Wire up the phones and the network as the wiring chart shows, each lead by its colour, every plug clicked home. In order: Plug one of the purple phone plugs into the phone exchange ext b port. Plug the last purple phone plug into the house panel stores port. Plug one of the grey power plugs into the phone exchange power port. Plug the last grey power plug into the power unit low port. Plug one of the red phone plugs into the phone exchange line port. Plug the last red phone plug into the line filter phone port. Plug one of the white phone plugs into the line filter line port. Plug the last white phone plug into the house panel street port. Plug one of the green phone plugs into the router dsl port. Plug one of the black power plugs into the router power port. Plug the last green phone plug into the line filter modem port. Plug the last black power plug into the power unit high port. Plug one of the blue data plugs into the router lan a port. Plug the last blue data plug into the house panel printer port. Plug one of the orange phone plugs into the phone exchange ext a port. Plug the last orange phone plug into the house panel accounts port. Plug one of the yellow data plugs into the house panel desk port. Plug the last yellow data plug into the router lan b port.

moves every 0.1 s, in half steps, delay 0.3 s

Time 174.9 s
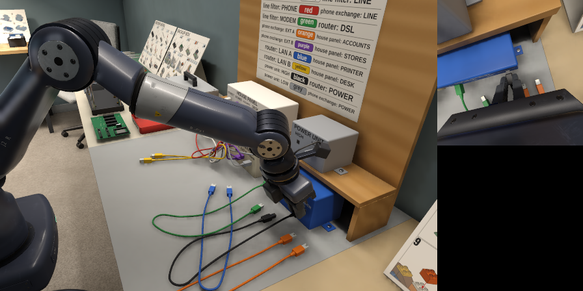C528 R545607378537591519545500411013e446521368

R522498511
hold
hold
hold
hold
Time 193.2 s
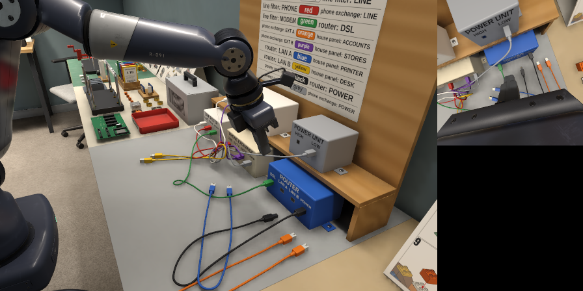C528 R529578388535592515537501407000e428506372

R498576499
R498552501
R498524499
R496508499
R498500499
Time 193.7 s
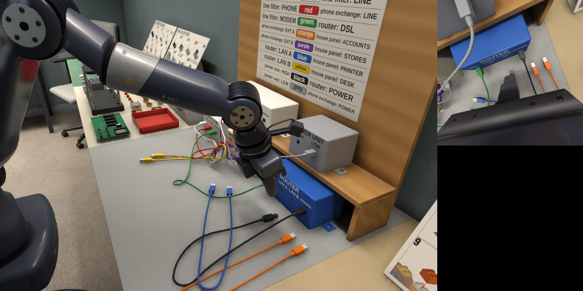C528 R531600384535593514537501407000e435511372

hold
R498500499
R496508499
R496520499500502500500
R494530500
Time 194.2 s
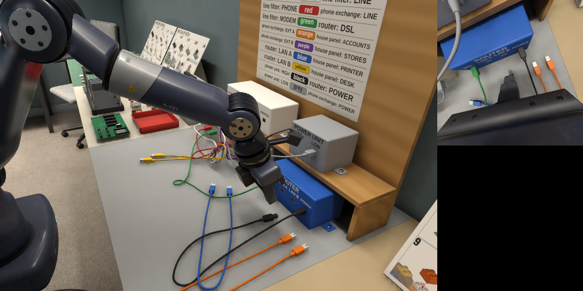C528 R531603384535592514537500407000e436511372

R494532500
R496528499
R498522499500502500525
R498512499
hold
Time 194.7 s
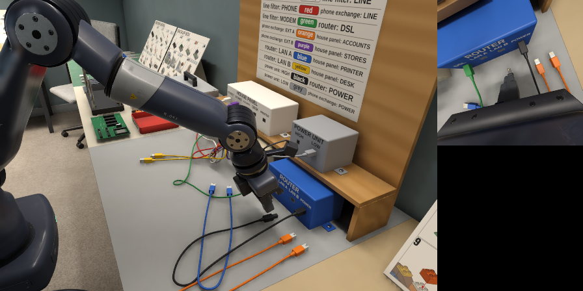C528 R530610384535593514536500407000e437513372

hold
hold
hold
R498500499
R498506499
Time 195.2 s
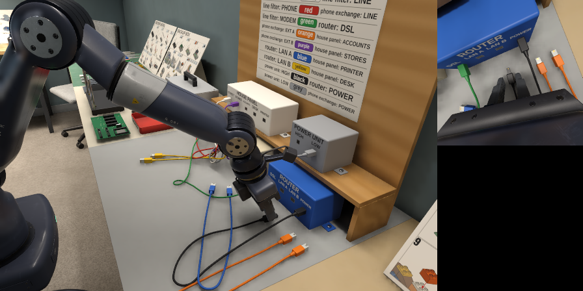C528 R530613384535593514535500406025e438514372

R498512499
R498512499
R498510499
hold
hold
R500498500500500500475
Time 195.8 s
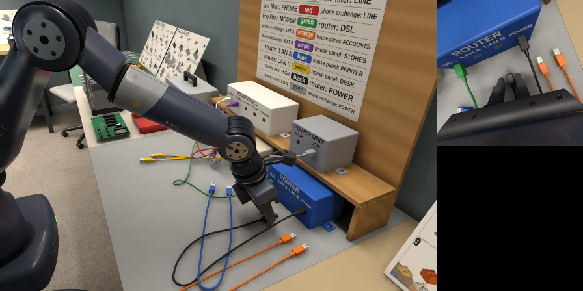C528 R530615384535593514535500406025e440515372

hold
R498500499
hold
hold
hold
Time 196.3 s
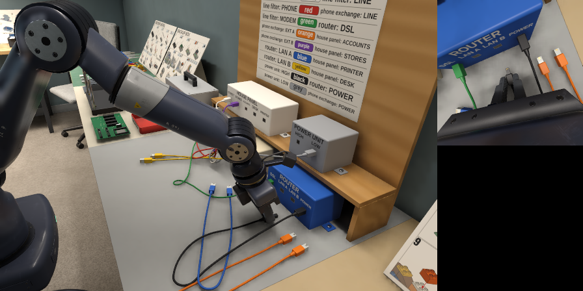C528 R530616384535593514535500406013e440515372

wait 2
R498478499
R498454499
R498432499
R500422500
R500418500
R498418499
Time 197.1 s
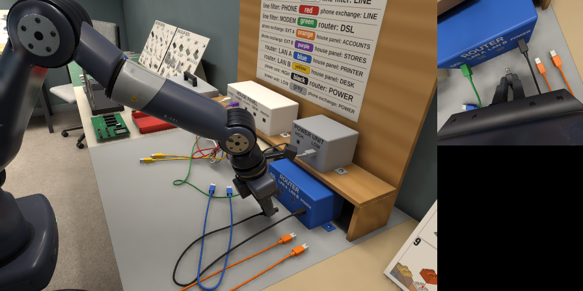C528 R529609384535593514535501406013e438513372

R498416499
R499420502
R500430515500498500500
R498442529501494498500
R497462539501494498500
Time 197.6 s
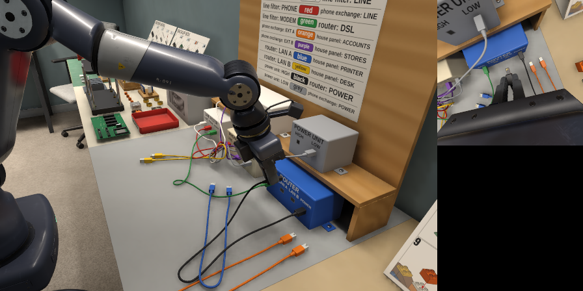C528 R529585384535593514535501406013e429507372

R496474547501494498500
R498486548501492498500
R499490546501492498500
R506498542501494498500
R513504539502494499500
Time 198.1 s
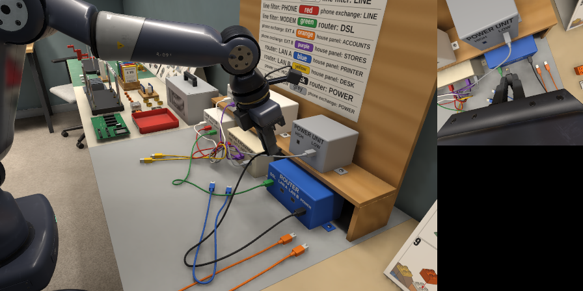C528 R529575395536592516540500409013e427505375

R521512529
R525516522
R526518516501500498500
R524514511
R515508506
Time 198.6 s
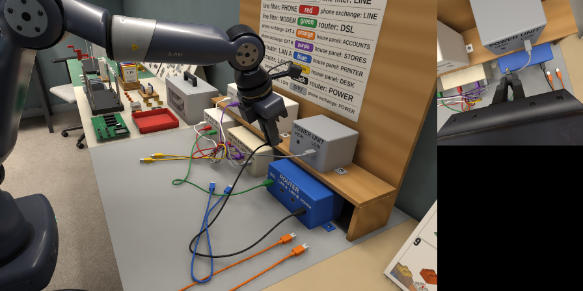C528 R533577403536592518544501410013e430508378

hold
hold
hold
hold
hold
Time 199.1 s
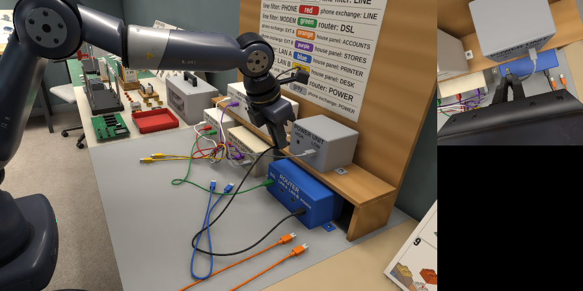C528 R537580406536591518544500410013e435512380

R502498501
R508498500
R510500501
R508500500
R508498502
R510498503
R510498503
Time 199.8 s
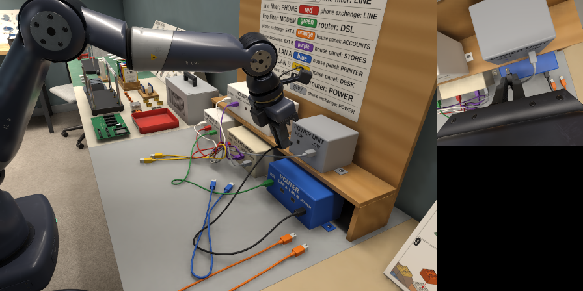C528 R539580406536591518544500410013e436513380

R510498503
R508500502
R507498504
R507496504
R509498505
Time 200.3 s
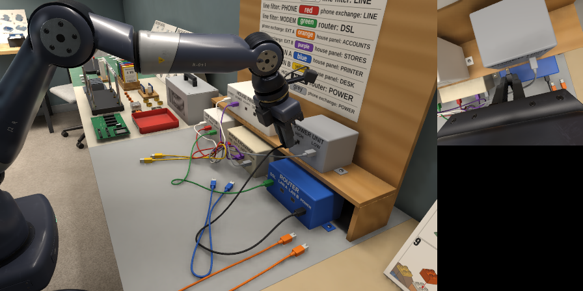C528 R542580407536591518544500410013e440516381

R509500505
R511498505
R511498505
R515498506
R515498506
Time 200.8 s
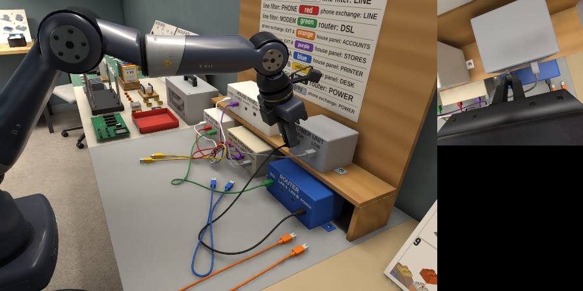C528 R544580408535592518544501410013e442518382

R517498507
R520498510
R522498511
hold
hold
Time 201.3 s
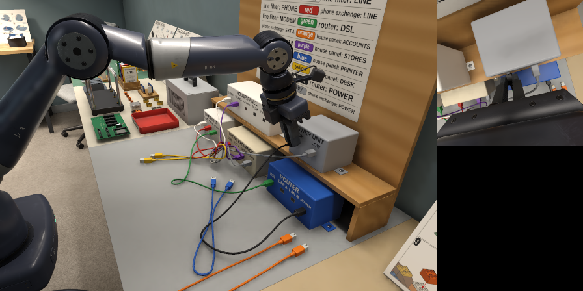C528 R546580409534592518544501410013e444521382

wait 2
R511498505
R508498502
R504498501502500494500
R498498499
R496498499
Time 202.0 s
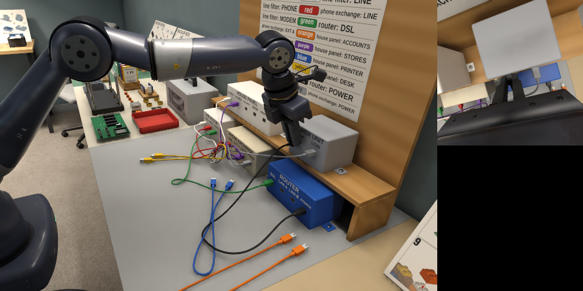C528 R546580409534592518544501410013e444521382

hold
hold
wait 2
R498498499500500500512
hold
hold
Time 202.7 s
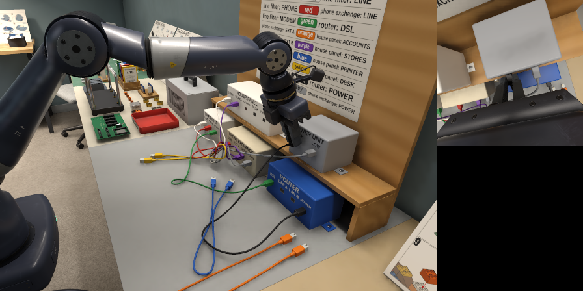C528 R546580409536592518544500410013e443520382

hold
R495488496
R489472495
R472460496500494500496
R450462500500484500500
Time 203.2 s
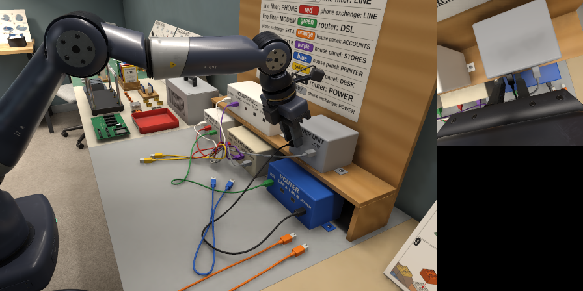C528 R546580409536592518544500410025e443520382

R435478508500474500494
R427500514499468502500
R424514517499464504494
R424516517499462502500
R424518517498464501493
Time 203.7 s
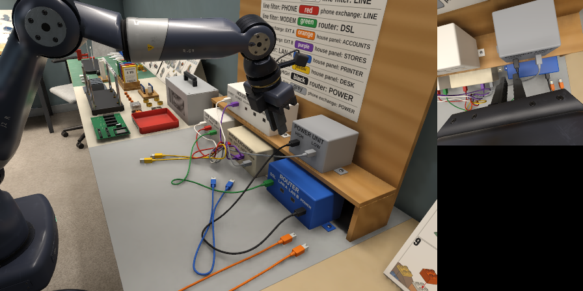C528 R534572410533592523557500418015e435512380

R423522519498464501500
R435540516499470502500
R456568508499480502500
R476588503499488502500
R489592501
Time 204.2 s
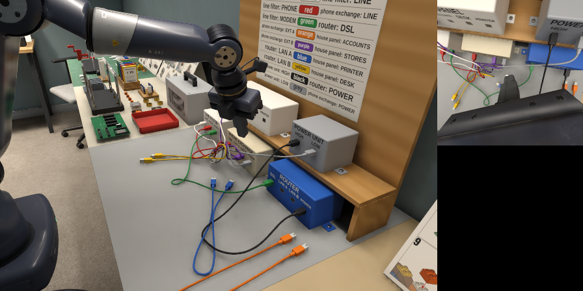C528 R514579415523592531581499441000e423503379

R498578499
R498554499
R498532499
hold
hold
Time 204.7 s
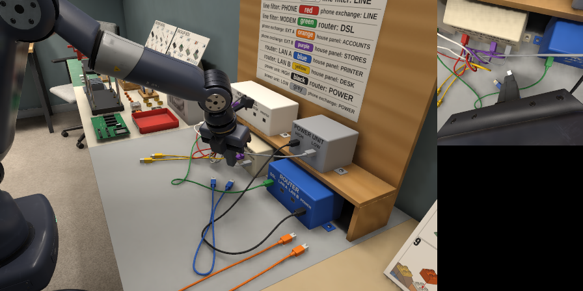C528 R509602416520593532585500447000e427506380

hold
R494500500500492500500
R487504500500486500500
R483506501500480500500
R483506501500478500500
R480508503500476500500
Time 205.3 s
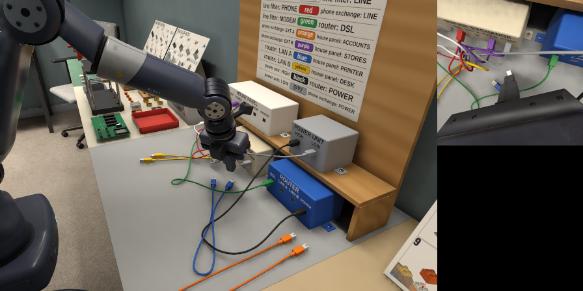C528 R509604416518593533587500451000e428507381

R479508502500476500500
R480508503500476500500
R480508503502476501500
R481508501502478501500
R481508501500478500500
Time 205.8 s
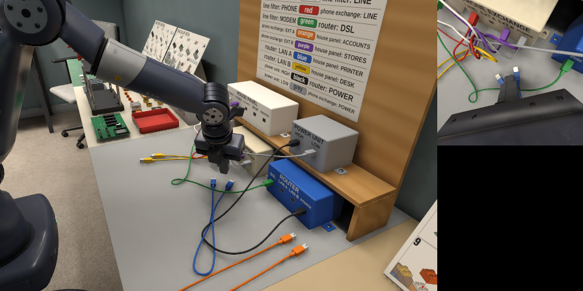C528 R504606417512593535595500468000e428507380

R480510503500478500500
R483514501500480500500
R485520500500484500500
R490522499500490500524
R496514501
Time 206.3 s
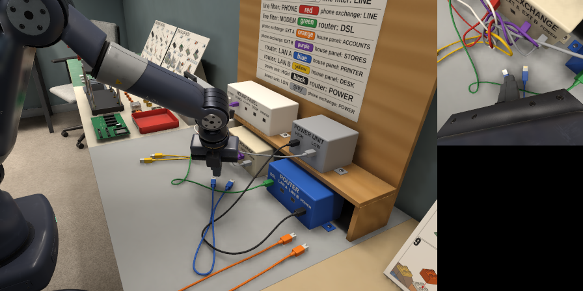C528 R499609417503593537600500492000e430508380

R498504499500498500500
hold
hold
hold
R500500500
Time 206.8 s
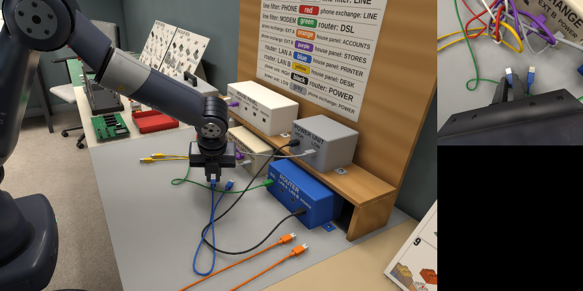C528 R497613418501593538600500498017e431509381

R500506500
R498512499
R498514499
R499510498
R499504498
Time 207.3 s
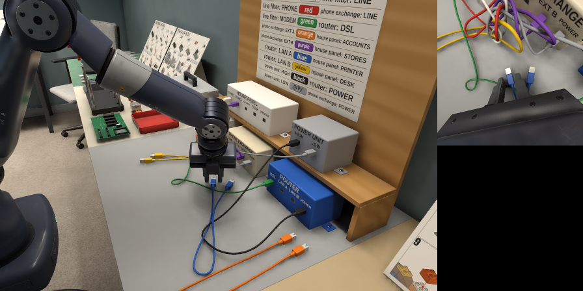C528 R497614418501593537600500498024e432509381

hold
R498500499500500500476
hold
hold
R500498500
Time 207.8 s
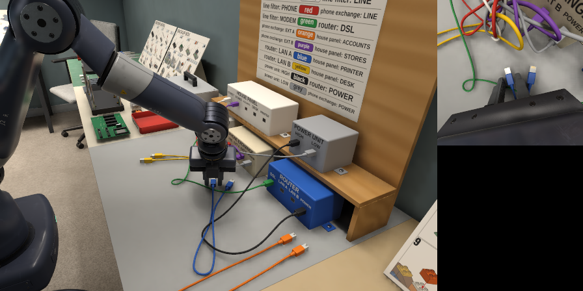C528 R497616417501593537600500498023e433510381

hold
hold
hold
R500484492500508500500
R502468486500514500500
R506460481501520498500
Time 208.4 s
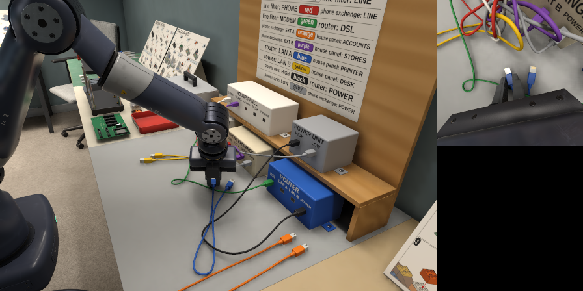C528 R497616418500593537600500499013e433510381

R510460480500524500500
R514464481500526500500
R518470480500528500500
R520478481500530500500
R523484480500530500500
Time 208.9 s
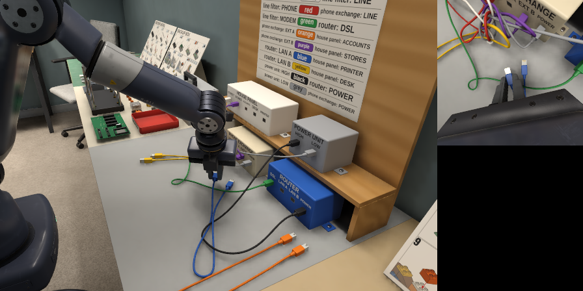C528 R500607413508593537598500479013e427506378

R525488480500530500500
R526488483500530500500
R526490483501530498500
R527492481501530498500
R527492481500530500500
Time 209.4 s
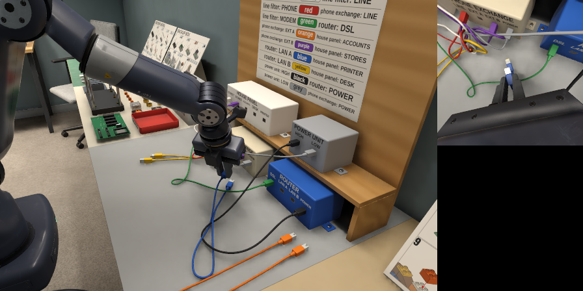C528 R506603408518593533588500452013e426505377

R527492481500528500500
R525494480501528498500
R525496478501528498500
R525498478501526498500
R526498476501524498500
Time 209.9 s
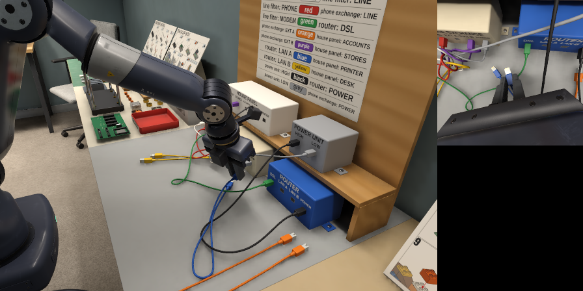C528 R513601404526592528573500432013e426505376

R526500476501522496500
R526504474501522496500
R526510474501520496500
R528514475501520496500
R524522482501514498500
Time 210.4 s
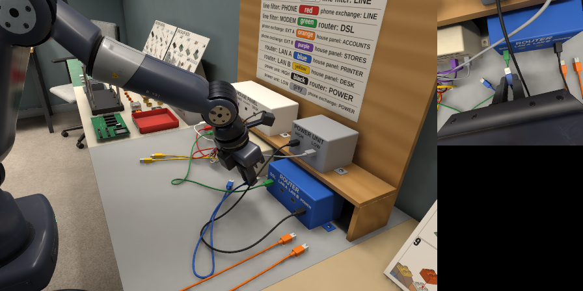C528 R521601398534592522555500417013e428506375

R517528491
R509518497
R502506499
hold
hold
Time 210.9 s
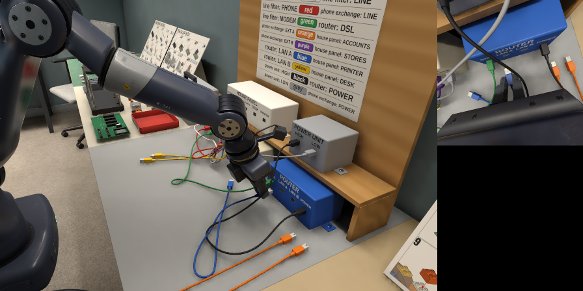C528 R527607393537591518545500411013e434510375

hold
R500498500502502501500
R504498501
R506498500
R508500500
R510500501
R510498503
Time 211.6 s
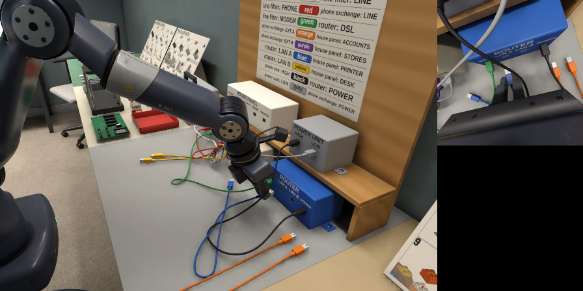C528 R528607393538591519544500410013e435511375

R510498503
R510498503
R510498503
R509498505
R509498505
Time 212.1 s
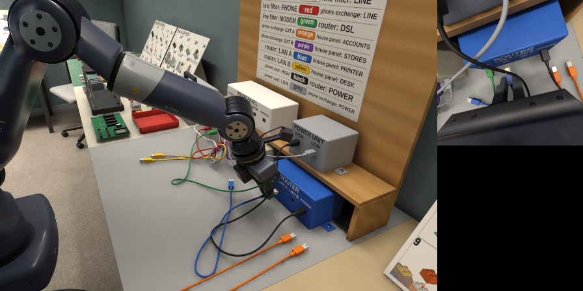C528 R531607394538591519544500410013e437513375

R507498504
R508498502
R510498503
R509498505
R511496505
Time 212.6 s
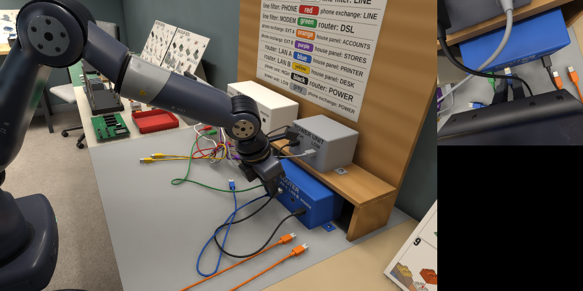C528 R534607395537591519544500410013e438514376

R511496505
R513496506
R515496506
R516496509
R518496510
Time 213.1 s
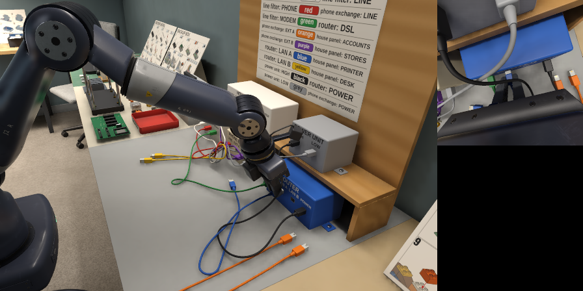C528 R536607396537591518544500410013e440516376

R515496506
hold
hold
hold
R509496505
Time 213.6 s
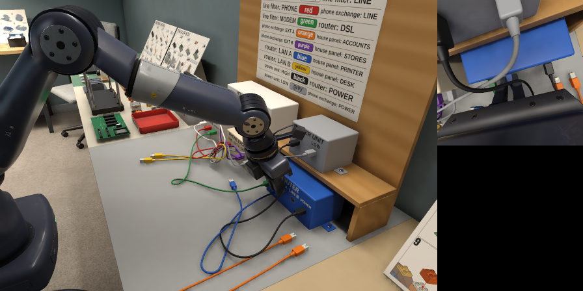C528 R537607397535592518544501410013e442517377

R504496501
R500496500
R496496499
R494496498
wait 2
R498498499
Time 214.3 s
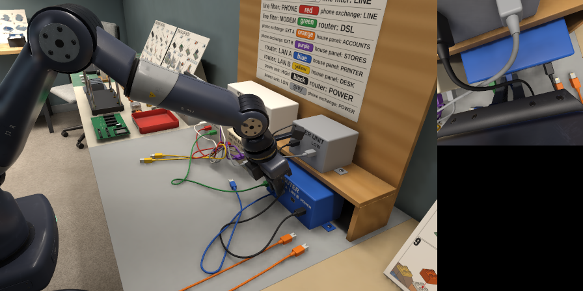C528 R537607397537591518544500410013e441516377

hold
hold
hold
R498498499
hold
hold
hold
R498498499500500500512
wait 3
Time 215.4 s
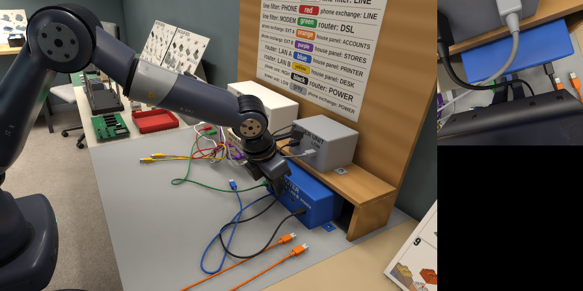C528 R537607397538591519544500410013e441516377

hold
R493486496
R484470491500498500492
R469460499500488500500
R452460513499472502486
R445472525497458503500
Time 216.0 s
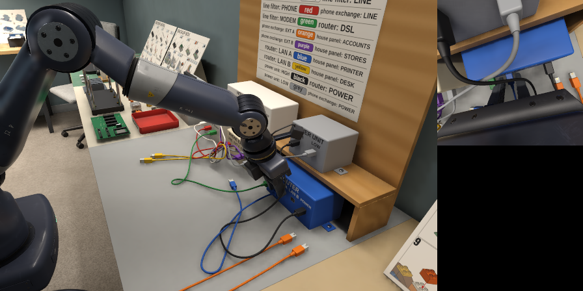C528 R536606397537591519544500410025e440516377

R446490534496450505492
R454502536497444503500
R461506534499444504500
R467510534499444502500
R472514531499444502500
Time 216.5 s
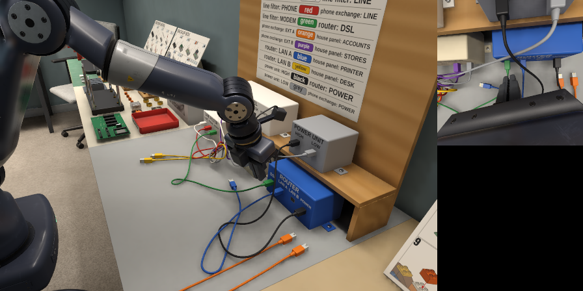C528 R523599402527592528572500431000e432509376

R475514528500446500500
R479516527500446500500
R480516525500448500500
R481514523500450500500
R484510518500460500500
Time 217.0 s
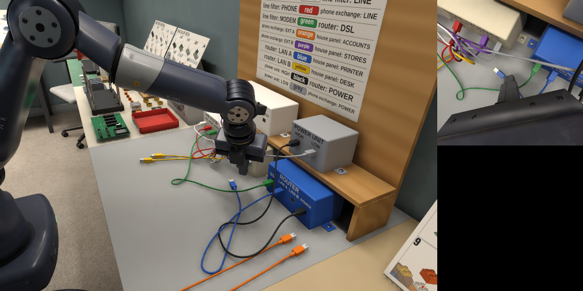C528 R516602410511593536596500472000e435512378

R490508514500472500500
R494504507502484501500
hold
R499498498500500500500
hold
